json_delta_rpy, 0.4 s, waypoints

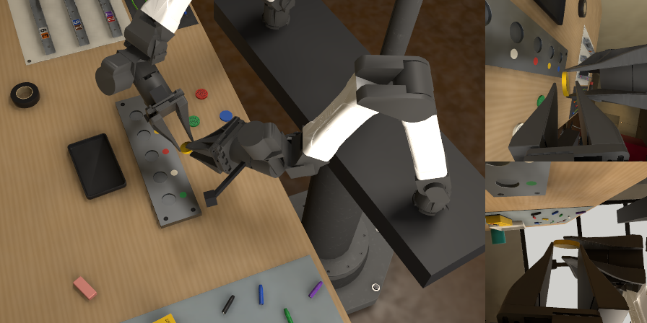R 448 -42 112, -10 89 -45, -98 -2 19, 29. L 441 -16 110, 35 -87 -35, 20 -30 93, 22. Camera 771 685 1231, -30 -47 -83, -86 50 3

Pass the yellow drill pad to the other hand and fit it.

{"right": {"position": {"x": 0.5, "y": -0.4, "z": 0.1}, "rotation": {"roll": 0.0, "pitch": -0.1, "yaw": -0.1}, "grip": 0.37}, "left": {"position": {"x": 0.6, "y": -0.3, "z": -1.3}, "rotation": {"roll": -0.1, "pitch": 0.1, "yaw": 0.3}, "grip": 0.00}}
